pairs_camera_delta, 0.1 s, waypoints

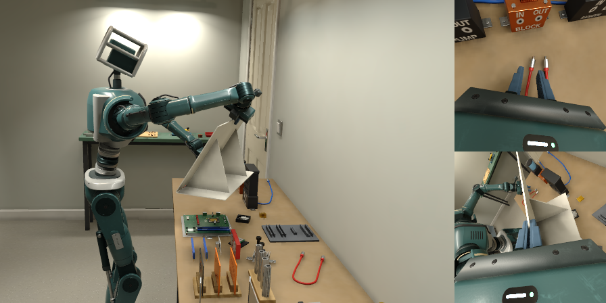R 32 -123 1753, -15 41 90, 80 59 -14, 3. L -65 146 2370, 50 87 1, -31 19 -93, 27. Base. Camera 740, 5 -97 -23

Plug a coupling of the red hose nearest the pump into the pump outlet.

R: position x=+0 y=-1 z=+0 rotation rx=-0.1 ry=+0.0 rz=-0.1 grip=-3 | L: position x=+13 y=+25 z=-3 rotation rx=+0.0 ry=+0.2 rz=+0.1 | base forward=+0 left=+0 turn_left=+0.0
